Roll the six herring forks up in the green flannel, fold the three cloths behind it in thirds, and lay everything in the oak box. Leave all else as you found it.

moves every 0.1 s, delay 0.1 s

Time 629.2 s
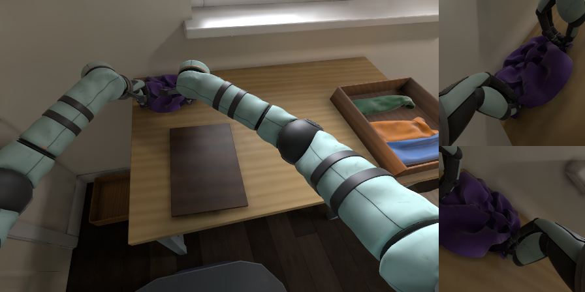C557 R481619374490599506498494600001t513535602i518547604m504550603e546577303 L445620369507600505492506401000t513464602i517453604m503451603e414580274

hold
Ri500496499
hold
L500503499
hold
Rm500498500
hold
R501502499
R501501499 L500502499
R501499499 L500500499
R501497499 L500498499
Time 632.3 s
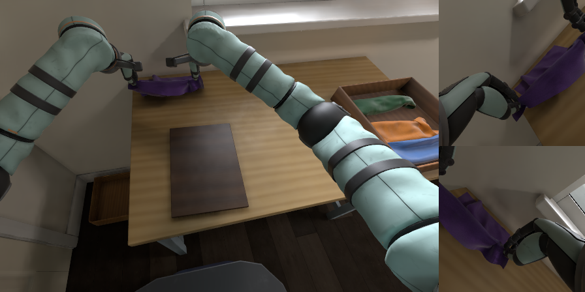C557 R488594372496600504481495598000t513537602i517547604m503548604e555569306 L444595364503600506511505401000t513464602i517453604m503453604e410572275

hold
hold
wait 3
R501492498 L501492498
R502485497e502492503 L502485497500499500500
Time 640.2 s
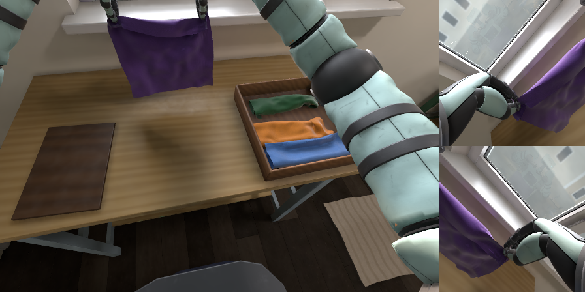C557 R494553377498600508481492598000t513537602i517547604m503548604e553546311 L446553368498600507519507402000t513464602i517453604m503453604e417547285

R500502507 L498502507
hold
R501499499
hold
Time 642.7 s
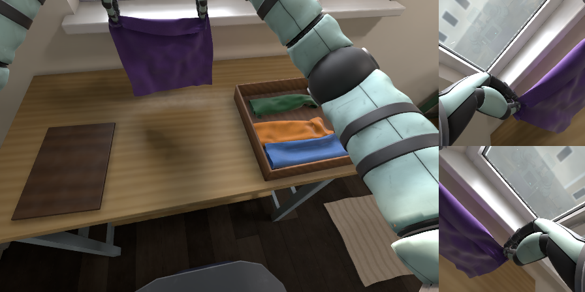C557 R494555380498600509481491598000t513537602i517547604m503548604e551546310 L445555371498600508519508402000t513464602i517453604m503453604e419547285

R502507498 L500507498
R502512498 L499512498
R502515498 L499515498
R501516498 L500516497501500500500
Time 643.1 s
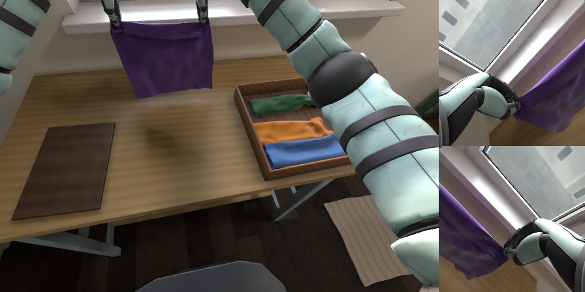C557 R494558380498600509481491598000t513537602i517547604m503548604e553548311 L444558371498600508519508402000t513464602i517453604m503453604e418549285

R501515496 L500515495
R502514490501500500500 L501514490501500500500
R503513484502500500500 L503513485502500500500
R504513481502500500500 L504512481502500501500
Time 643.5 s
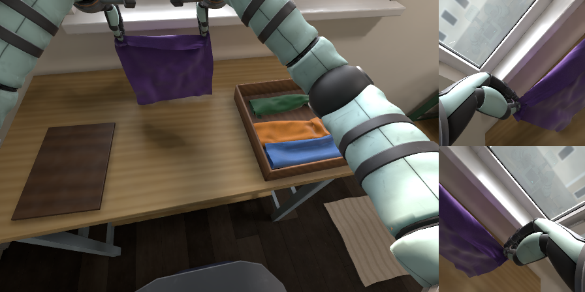C557 R495566378498600509481490598000t513537602i517547604m503548604e556554310 L445566369498600509519509402000t513464602i517453604m503453604e415555283

R505513480502500500500 L504513479502500501500
R505514479 L504514479
R504515480 L503515481
R504516481500500500500 L504516481500500500500
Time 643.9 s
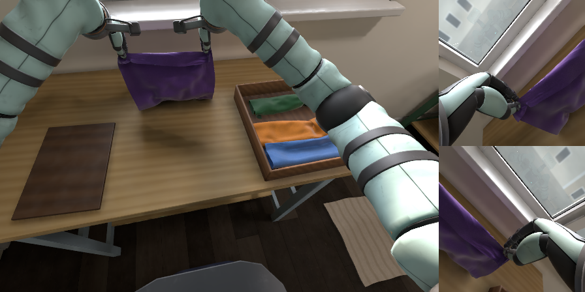C557 R496573370498599513481487597000t513537602i517547604m503548604e562562309 L446572361497599513519513403000t513464602i517453604m503453604e410563279

R504516481 L504516480
R504516480500500500500 L504516480501500500500
R504516479 L504516480
R504517479500500500500 L504516479
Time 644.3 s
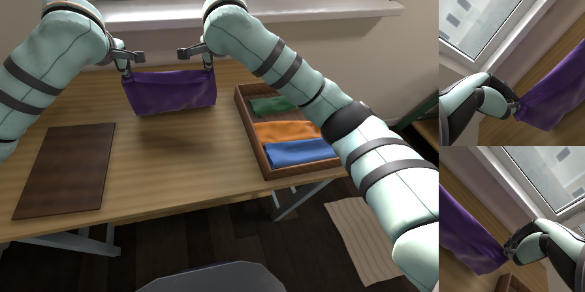C557 R498580362498599513481487597000t513537602i517547604m503548604e567569306 L448580353497599514519514403000t513464602i517453604m503453604e406569274

R504516480 L504516479
R504516480500500500500 L504516480
R504516480 L503516481
R504517480e510511493 L504517480
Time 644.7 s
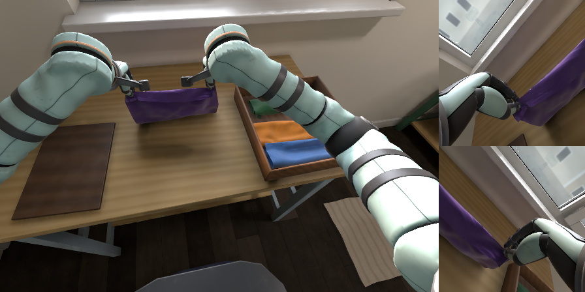C557 R500588354497599514482486597000t513537602i517547604m503548604e571576303 L449588344497599514519514403000t513464602i517453604m503453604e403576269

R504517480 L504517480
R504517480 L504517480
R504516480 L504516480
R504515480 L504515480
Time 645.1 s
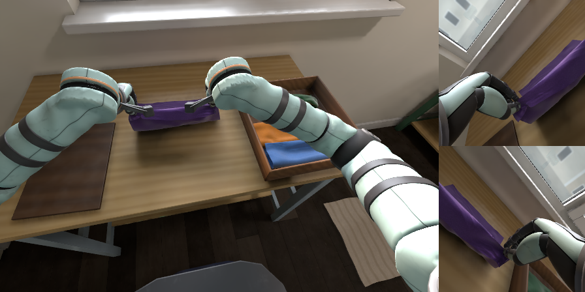C557 R501596345497599514482486597000t513537602i517547604m503548604e576581300 L451596336497599514519514403000t513464602i517453604m503453604e401582264

R504514480 L504514480
R504512479 L504512479
R504510478 L504510478499500500500
R505509477498500500500 L504509477498500500500e496505491
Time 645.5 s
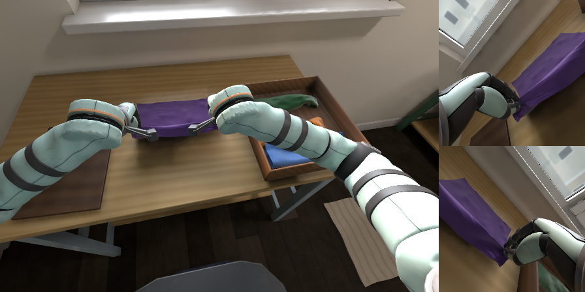C557 R503603337497599514481486597000t513537602i517547604m503548604e579587295 L453603327497599514519514403000t513464602i517453604m503453604e399587258

R505508476497500500500 L505508477497500500500
R504507478497500499500 L505507478497500499500
R504506480496500499500 L504506479496500499500
R503506482495500499500 L503506482495500499500
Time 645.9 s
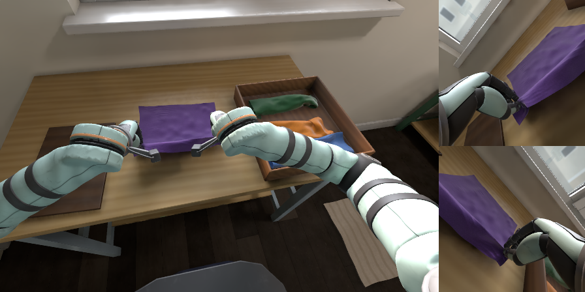C557 R505608327498599511481489598000t513537602i517547604m503548604e580592292 L454608317498599511519511402000t513464602i517453604m503453604e398590254

R503506485495500499500 L503507485495500499500
R502507491495500499500 L502506491495500499500
R501507497496500499500 L501506498496500500500
R500507503497500499500 L500507502497500500500
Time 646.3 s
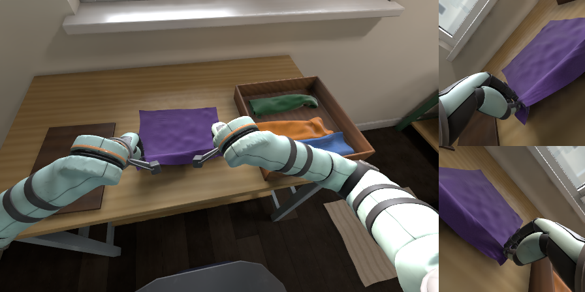C557 R506611321499600503481496598000t513537602i517547604m503548604e581594289 L456611311499600504519504402000t513464602i517453604m503454604e398592252

R499507505498500499500 L499507504498500499500
R499505506 L498506506
R499504506 L498505506
R499503504 L499503505
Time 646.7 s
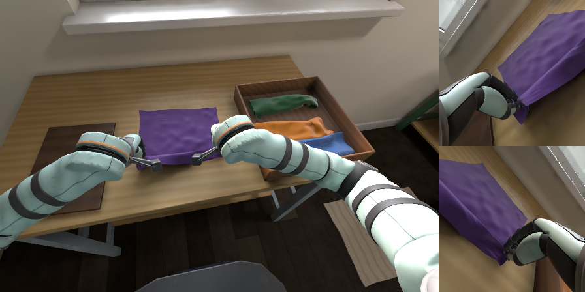C557 R506615323500600500481500598000t513537602i517547604m503548604e580594289 L455615313500600500519500402000t513464602i517453604m503454604e398592252

R500502503 L500501503
L500500501
R500499500 L500499500
hold
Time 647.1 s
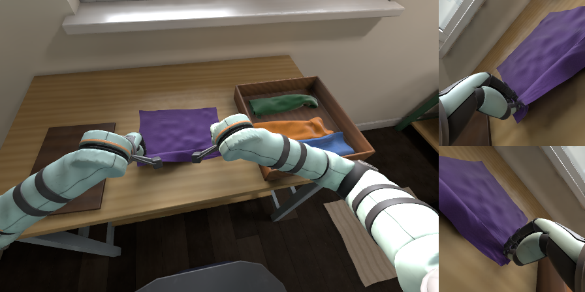C557 R505616324500600500481500598000t513537602i517547604m503548604e580594289 L455616315500600500519500402000t513464602i517453604m503454604e399592252

hold
Re502495504
R500498499e506484512
Re509473517
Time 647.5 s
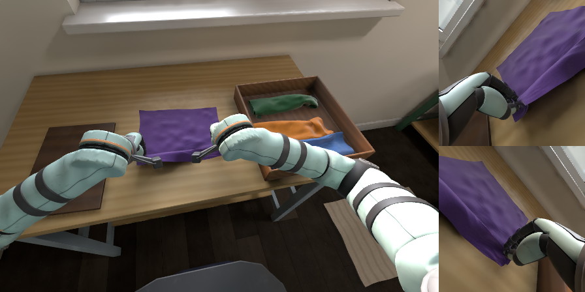C557 R505616324500600500481500598000t513537602i517547604m503548604e581594290 L455616315500600500519500402000t513464602i517453604m503454604e399592252

Re509468518
Re507473515
R501498499
hold
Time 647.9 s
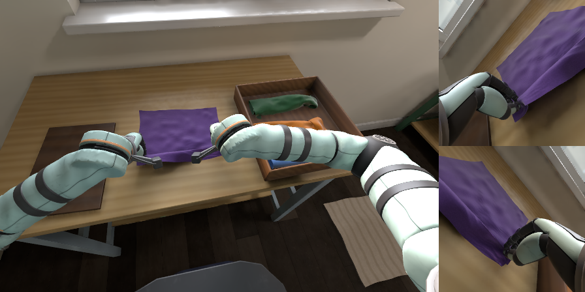C557 R505616325500600501481499598000t513537602i517547604m503548604e584582297 L455616315500600500519500402000t513464602i517453604m503454604e399592252

hold
hold
R501499497t501504499 L500499497
R501500496t500499500i500499499m500501500 L501500496t500501501i500501500m500498501
R501500496t500491502i501506501m500506501 L501500496t500509502i500495501m500493502
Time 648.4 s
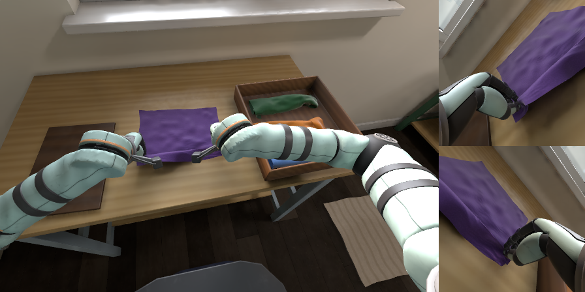C557 R505616324500600500481500598000t513537602i517547604m503548604e584581297 L455616315500600500519500402000t513464602i517453604m503454604e399592252

R501499495t500490502m500505501 L501499495t500510502m500494501
R501499495t500485502i501511501m500509501 L501499495t500515502i500489501m500491501
R501499495i500509500m500507500 L501498496m500493500
Ri500506500 L501498497
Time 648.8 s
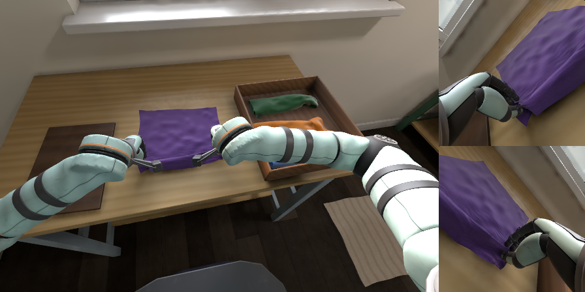C557 R506617323500600500481500598012t513527604i518553605m503553605e585582297 L455617313500600500520500402013t513473604i517448605m503447605e398593251

Rm500503500
hold
hold
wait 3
R500495498t500499500 L500495498i500499500m500499500
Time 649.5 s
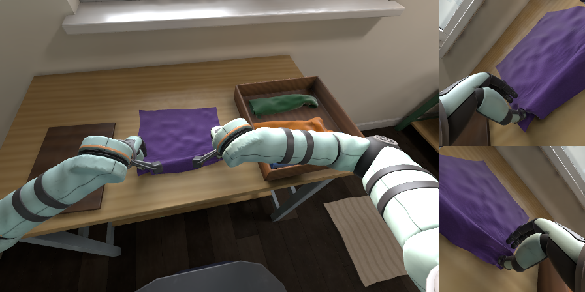C557 R506617322500600500481500598025t513520604i518559605m503559605e585582297 L455617312500600500519500402026t513480605i517442606m503442605e399593251

R500492498t500498500i500502500m500501500 L500492498t500501500m500498500
R501488498 L501488498i500498500
R501486499t500498500i500502500m500502500 L501486499
R500485501 L500485501t500502500i500498500m500499500
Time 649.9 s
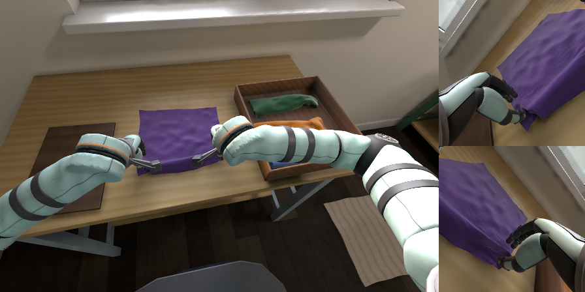C557 R506614322500600500481500598028t513519604i518560605m503559605e585581297 L455614312500600500519500402027t513480605i517441606m503440605e398592252

R500484504t500498500i500502500m500502500 L500484505m500499500
R499484513 L499484516t500502500i500498500m500498500
R499486522m500502500 L497487527i500499500
R499493525t500499500m500501500 L496492532500501501500t500502500
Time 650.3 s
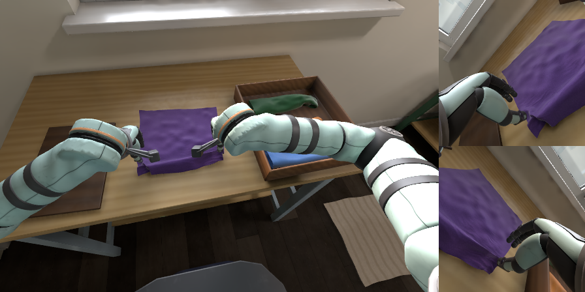C557 R506608325500600500481500598031t513517604i518562605m503561605e584577300 L455608316500600500519500402031t513482605i518439606m503439605e399589256

R498498526502501501500 L497498532502503501500i500499500m500499500
R497503526504503501500 L497503531504504500500
R497506524504504501500 L496506530504504500500
R498507520503503500500 L496507525503504500500
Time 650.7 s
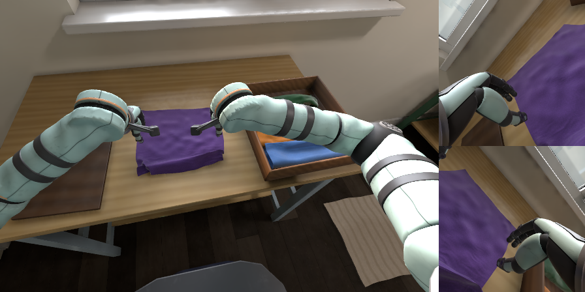C557 R505607336499600502483498599033t513517604i518562605m503562605e582576301 L453607330499600502516502401034t513484605i518438606m503438605e402587261

R499508515502502500500 L496508519503503500500
R498509511501502500500 L497509514502502500500
R498510508 L498510510501502500500
R499508505 L499508506
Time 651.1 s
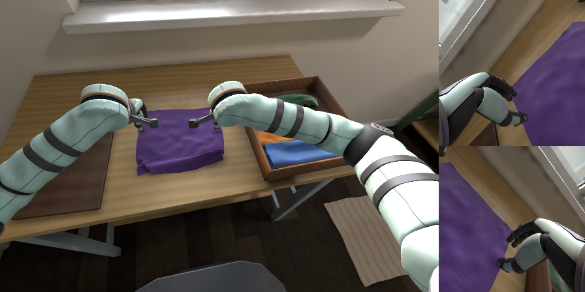C557 R504612344500600505487495599033t513517604i518562605m503562605e579578301 L452611340499600505512505401034t513484605i518437606m503437605e403586262

R500505502 L500505502
R500502500 L500502500
hold
hold
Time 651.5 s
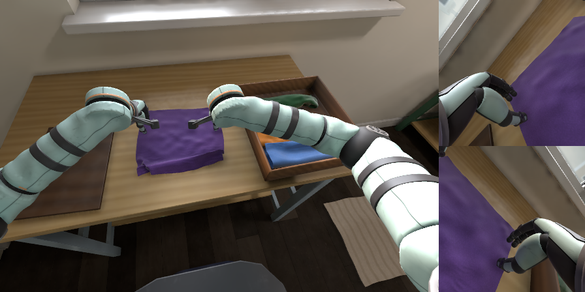C557 R503615346500600505488495599033t513517604i518562605m503562605e579579300 L451615342499600505510505401034t513484605i518437606m503437605e404587262

hold
hold
hold
R500498500
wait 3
R500499499 L500500498
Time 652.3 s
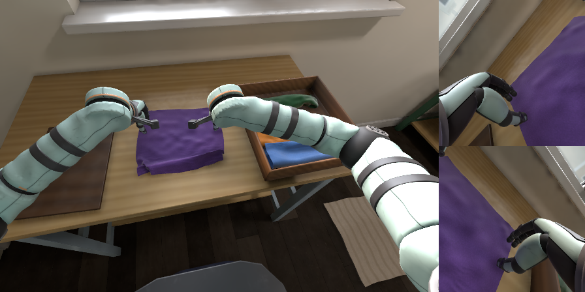C557 R503615346500600505488495599033t513517604i518562605m503562605e579579300 L451615342499600505510505401034t513484605i518437606m503437605e404587262

R500501499 L501502498
R499502498 L501503498
R499503498 L501503497
R499503499 L501503497
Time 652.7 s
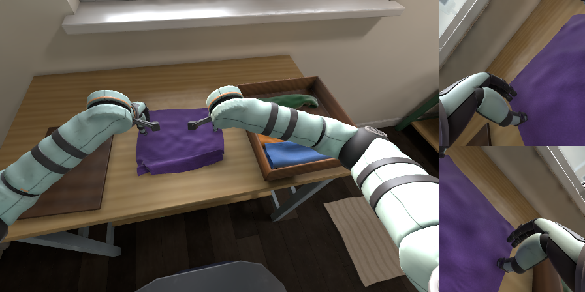C557 R503616346500600505488495599033t513517604i518562605m503562605e578579300 L451616341499600505510505401034t513484605i518437606m503437605e404588262

R500502499e499499501 L501502498
R500502499e500498501 L500502499
R500501499 L500502499
R500501499 L500501499
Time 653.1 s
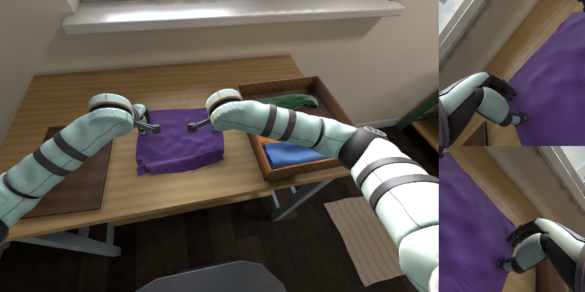C557 R503618346500600505488495599033t513517604i518562605m503562605e578579300 L452618341499600505510505401034t513484605i518437606m503437605e404589261

R500501499 L500501499
R500501499 L500502499
R501501499 L500502499
R500498499 L500498499
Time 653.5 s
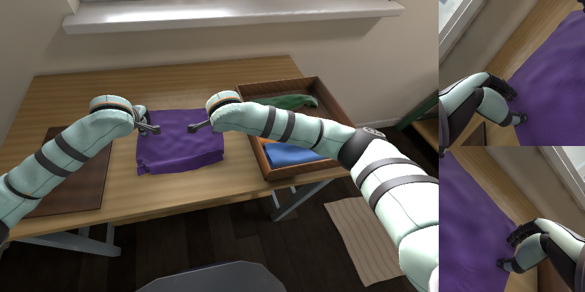C557 R503619346499600505487495599033t513517604i518562605m503562605e578580300 L451619341499600505510505401034t513484605i518437606m503437605e404589261

hold
Rt500499500
R501498499
hold
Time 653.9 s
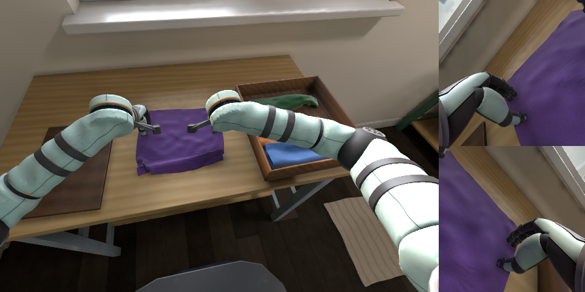C557 R503619346500600505488495599033t513516604i518562605m503562605e578580300 L452619341499600505510505401034t513484605i518437606m503437605e404589261

hold
R500499499
R500500499 L501500499
R500502499 L501501499
R501503499 L500503499
R501504499500501500500
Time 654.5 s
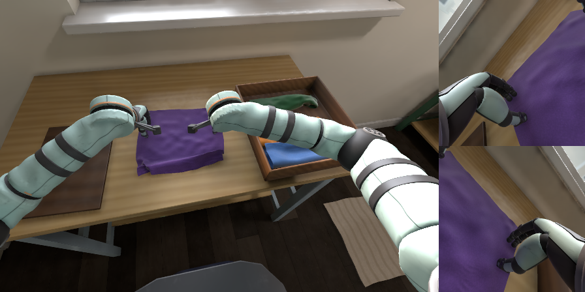C557 R503619346499600505487495599033t512516604i518562605m503562605e578580300 L452619341499600505510505401034t512484605i518437606m503437605e404589261

Rt501499501
Lt500501500
R500503501t501498501
hold
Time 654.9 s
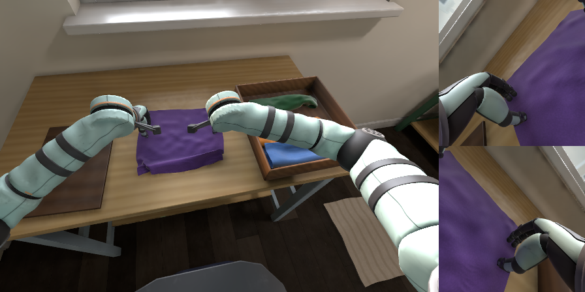C557 R503619347499600505488495599032t512517604i518562605m503562605e578580301 L451619342499600505511505401033t512483605i518437606m503437605e404589262

Rt501498501 Lt501502500
hold
Rt501500501i500499500m500499500 Lt501500500i500502500m500502500
Rt501503500i500497500 Lt500497500i500504499m500501500
R501503500t501508498i500494499m500497499 Lt501492499i500506499m500502499
R501502500t502512497i499492498m500496499 Lt501489498i500508498m500503499
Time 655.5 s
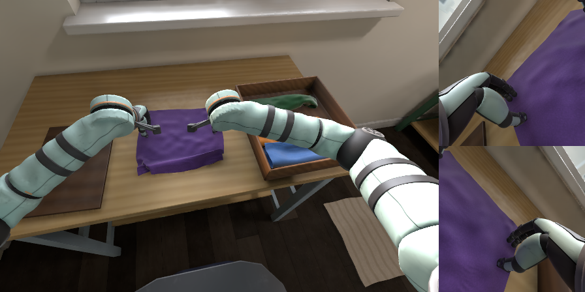C557 R502619347499600504488496599032t512517605i518561605m503562605e578580301 L451619342499600505511505401032t513483604i518439606m503438605e404589262

Rt502513497m500496499 L500502501t501488498i500507499m500503499
Ri500495499 Li500505499m500503500
R500501500t500505499i500497500m500497500 Lm500503500
R500501499t500503500i500497500 L501501499t500497500i500502500m500503500
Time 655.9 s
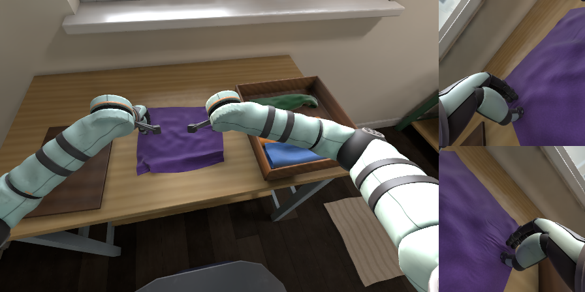C557 R503619347499600505488495599014t514529602i517554603m503558604e578580300 L451619342499600505511505401016t513473602i518447604m503441604e404589261

Rm500497500 Lt500496500i500503500m500503500
R501502499t500500501 L500502499t500498500i500502500
Rt500498501i500500501 Lt500501501i500501500m500502500
R501503500500500500500t499496502i500501501m500500501 Lt500503501i500499500
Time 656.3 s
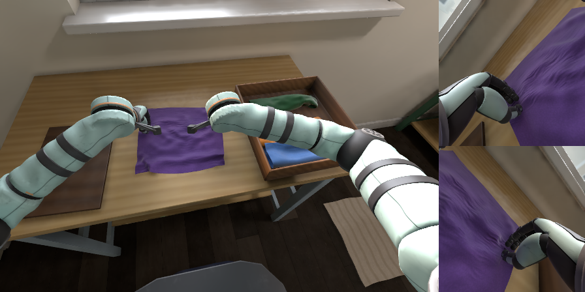C557 R503620347499600505488495599009t514531602i517551604m503555604e578580300 L451620342499600505511505401010t513469602i517450604m503444604e404589261

Rt499495502i500502501 L500503500t499504502i500498501
Lt499505502m500500501
Li500498501
R500504500t499495502 Lt499506502
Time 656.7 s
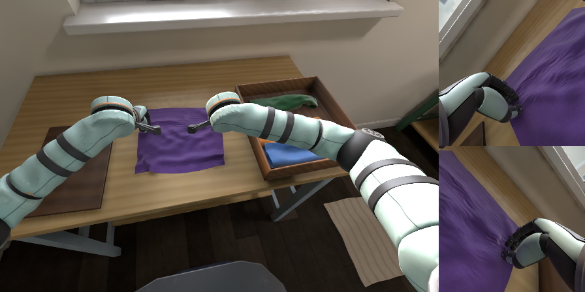C557 R503620347499600506488494599009t514531602i517552604m503554604e578581301 L451620342500600506511506401010t514469603i518448605m503445605e404589262

Rt499494502m500500501 Li500498501m500501501
Rt499497501 Lt499507502
R501503500t500501500i500498500m500499500 Lt499508502
Rt500503499i500496499m500499499 Lt499509502i500498500
Rm500498499 Lt499506502i501500500m500502500
Rt500505499i500495499 L501503499t499502501i500502500m500501500
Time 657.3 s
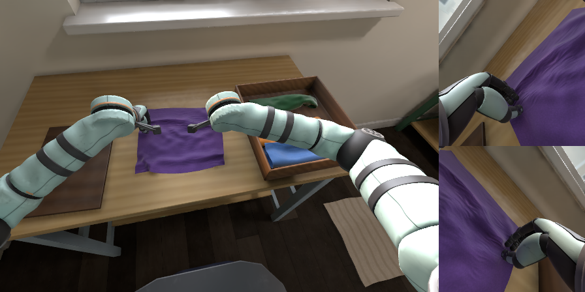C557 R502619347499600506488494599007t514532602i517550604m503553604e578580301 L451619342499600506511506401011t513471603i517447605m503446605e404589262

Rm500498500 Lt500497500i500506499m500502499
Rt500504499 L500503499t501492498i499508498m500504499
R500503499i500498499m500498500 Li500507498
R500503500t500503499i500497499m500498500 L500502500t501493498i500505498m500503499
